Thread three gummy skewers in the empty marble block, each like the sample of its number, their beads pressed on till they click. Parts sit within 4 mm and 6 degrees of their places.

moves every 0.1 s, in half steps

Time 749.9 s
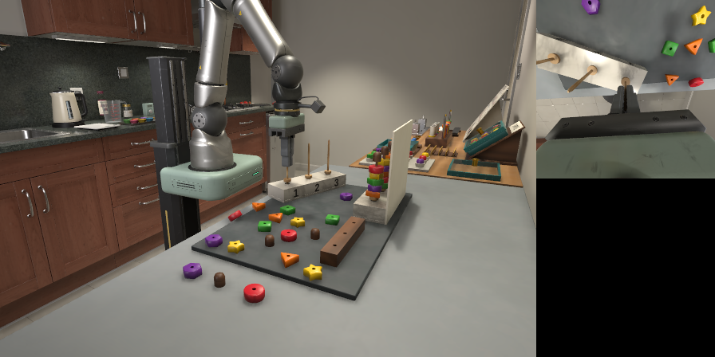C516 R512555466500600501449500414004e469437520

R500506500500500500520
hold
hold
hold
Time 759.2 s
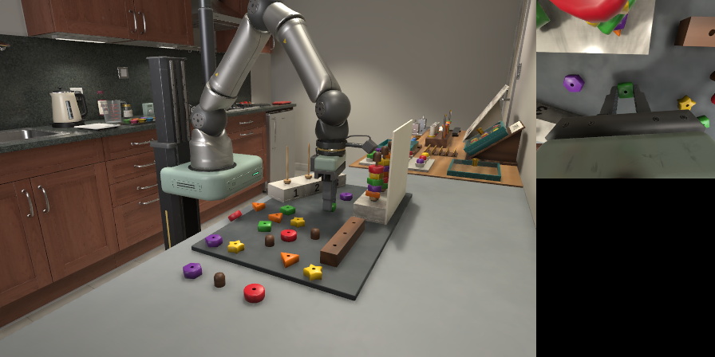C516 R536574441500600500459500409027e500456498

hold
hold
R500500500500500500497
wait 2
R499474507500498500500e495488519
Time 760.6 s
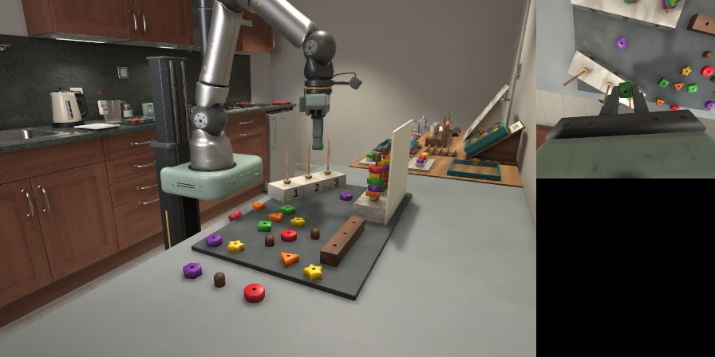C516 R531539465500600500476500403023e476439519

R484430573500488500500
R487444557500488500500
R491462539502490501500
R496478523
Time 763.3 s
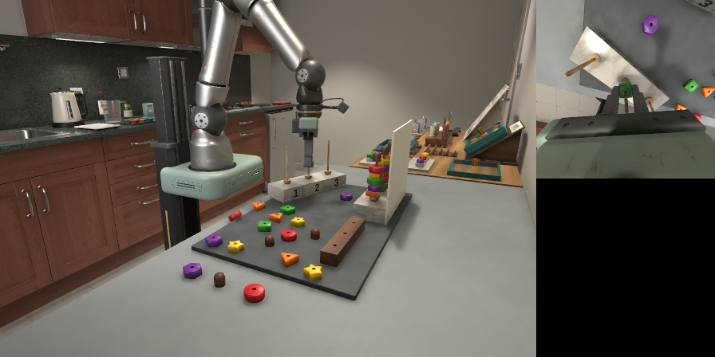C516 R527558477499600500485500401023e476439521

R500534503
R500518500
R500508500501500498514
hold
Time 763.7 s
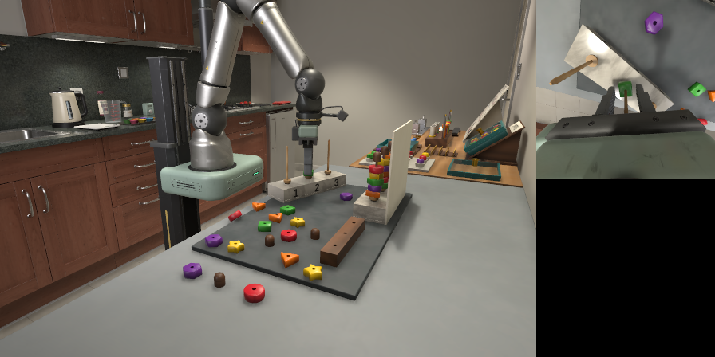C516 R527562477500600500485500401036e479440520

hold
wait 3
R500474500
R500444500
R498418499
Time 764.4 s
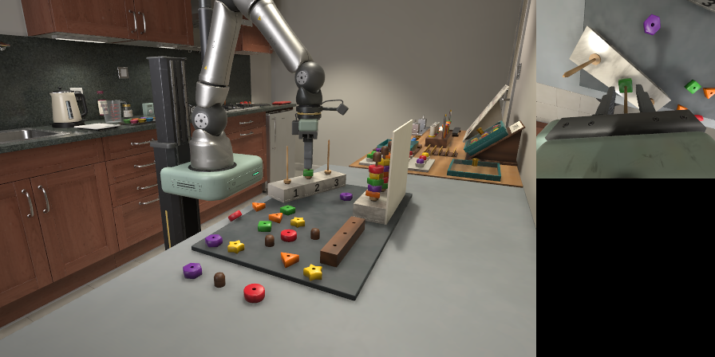C516 R527556477500600500485500401037e475438522

R497406495499502502500
R489402488
R479410478500500500503
R461438460
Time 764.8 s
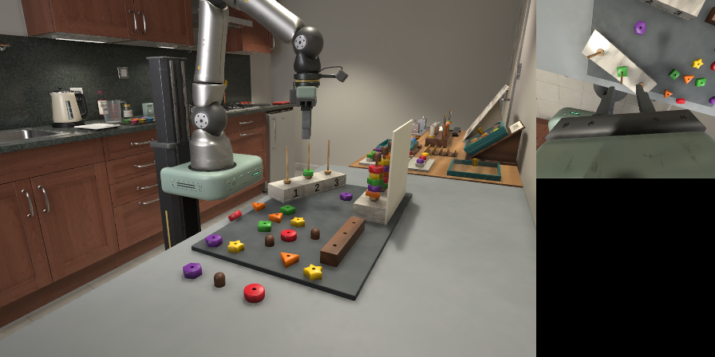C516 R525535475500600500484500401040e462436526

R443472443
R437510435500502500500
R439542436
R443560440
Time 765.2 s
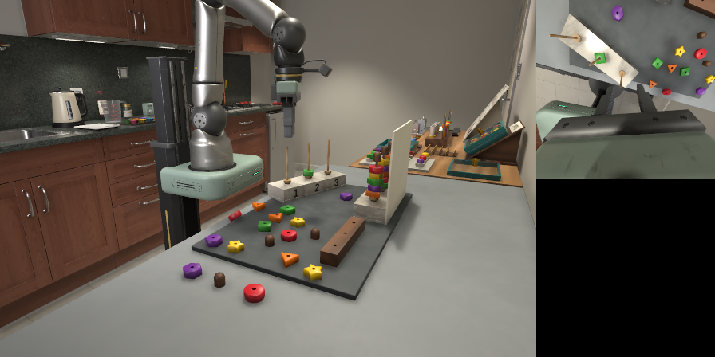C516 R512536461500600500483500401040e461436524

R445566444
R448570447
R451572449
R453576453
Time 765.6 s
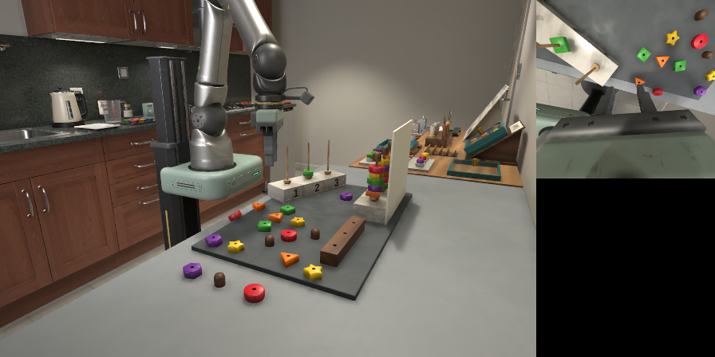C516 R501551449500600500483500401040e470438515

R458576457
R470564467e540522455
R481546482
R491526492
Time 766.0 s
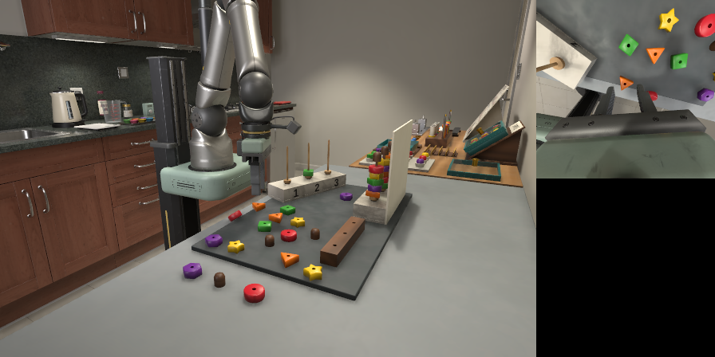C516 R494565442500600500483500401040e478443505

R495514496500502500500
R500506500
hold
hold
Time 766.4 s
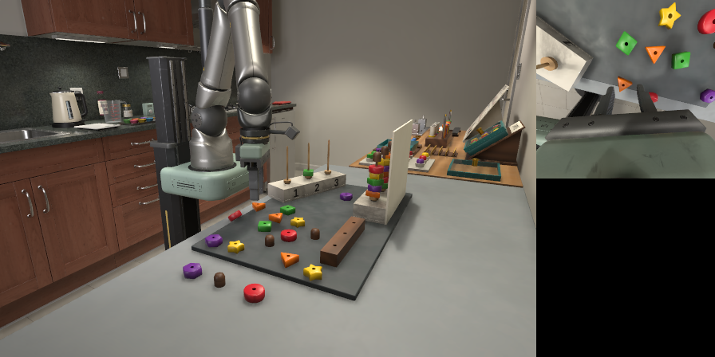C516 R493567442500600500483500402040e479444504

hold
R500516500
R500530500
R500532500
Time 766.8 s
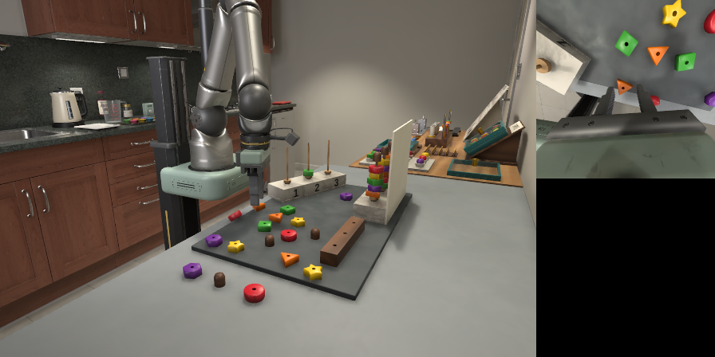C516 R493571442500600500483500402040e481445502

R500526500500500500497
R500516500500500500496
R501508498500500500497
R500504500
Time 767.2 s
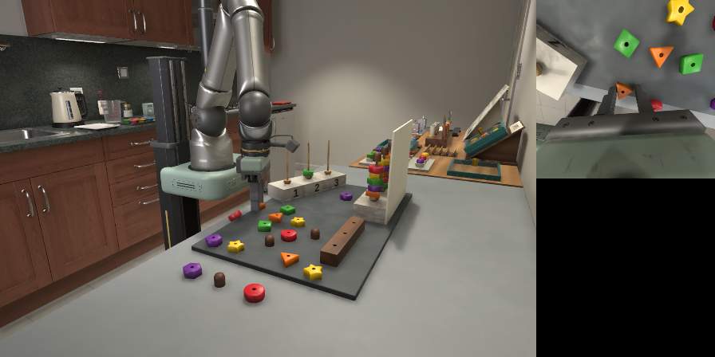C516 R493574442500600500483500402033e482446499

R500502500500500500497
hold
R500498500500500500497
hold
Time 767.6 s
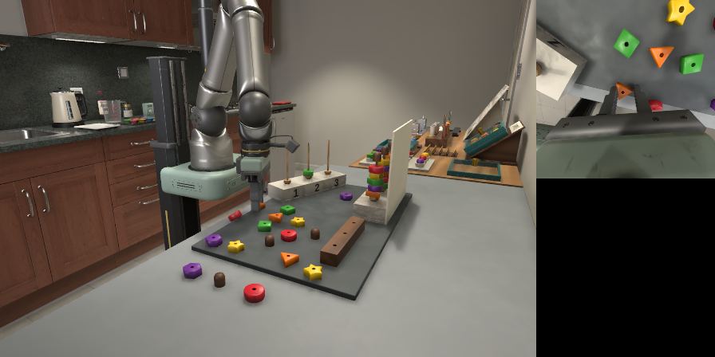C516 R493574442500600500483500402029e482446499

R500500500
R500500500500500500497
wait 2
R500500500500500500497
R500496500
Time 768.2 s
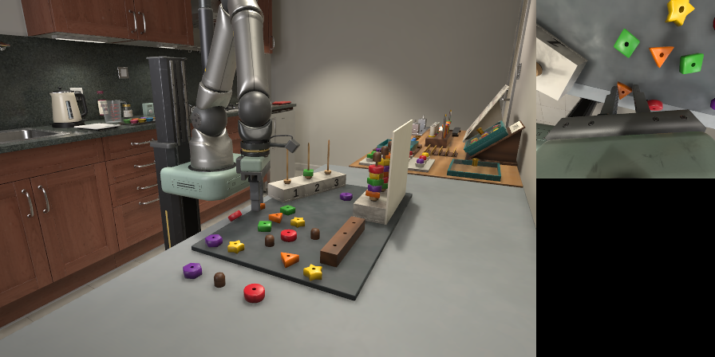C516 R493574442500600500483500402025e482446499

R502476501500502500500
R505448504500504500500
R512424510500506500500
R522412518500506500500
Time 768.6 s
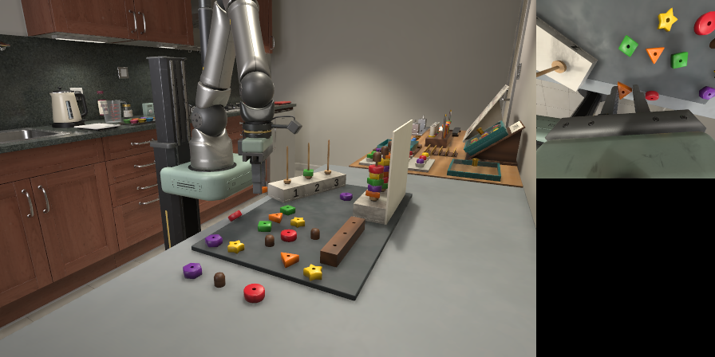C516 R495561443500600500479500402025e478442506

R531412528500508500500
R539418538500508500500
R550428544500508500500
R557436550500508500500
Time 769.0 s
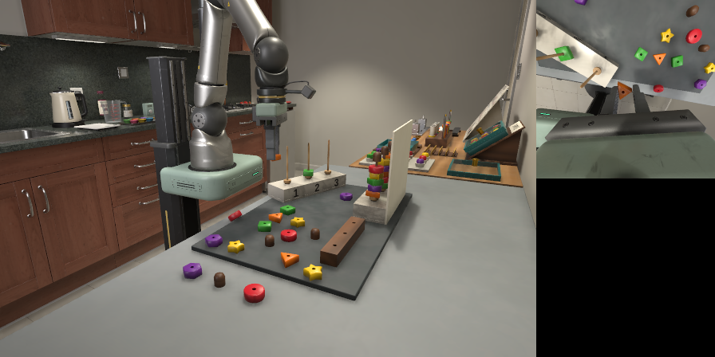C516 R505544452500600499473499404025e468437518

R562444554502508501500
R564450558502508501500
R568458562500508500500
R571464564500508500500
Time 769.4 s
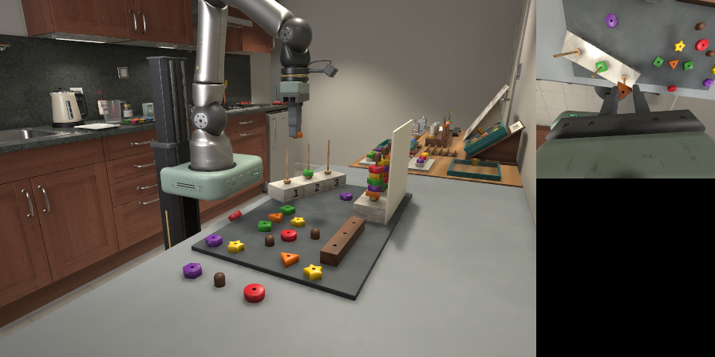C516 R519533465500600499467499405025e463436524

R571472564501508498500
R573478563501506498500
R573480566500506500500
R571484564500508500500
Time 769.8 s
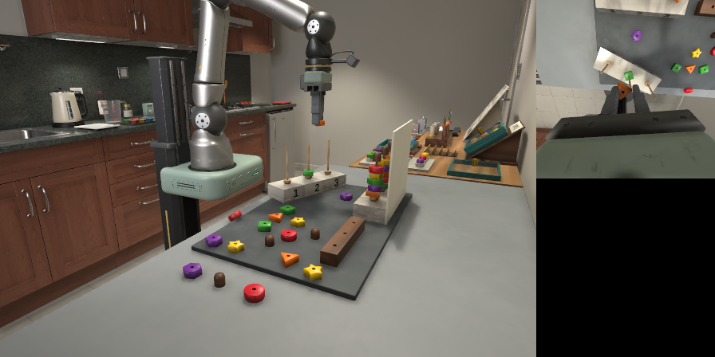C516 R535528480499600499462499407025e465436526

R556490552501508498500
R539496535
R523498519500502500500
R512500510
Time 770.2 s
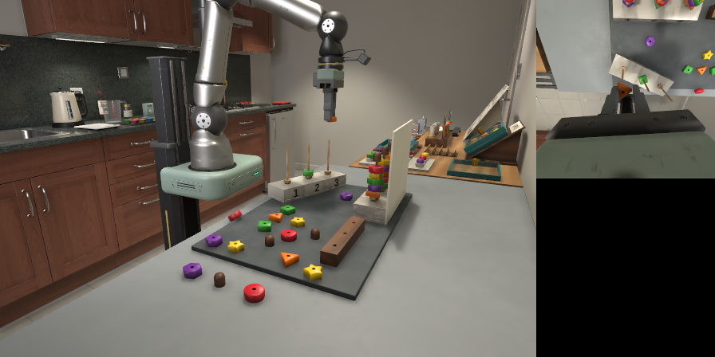C516 R543527487500600499459499409025e468436527

R505500504
hold
hold
R496528502501500498500
R493554502
